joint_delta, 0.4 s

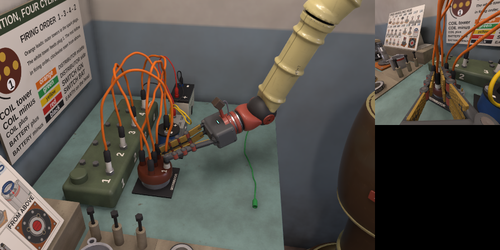R joints 49 6 92 61 144 56 13, 562 -412 904, 91 -31 -28, -33 -94 0, 15. Torso joints 269. Base. Camera 969 184 1471, -51 -65 -55, -78 62 0

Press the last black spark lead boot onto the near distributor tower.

R498514479518507501493491 B500500500
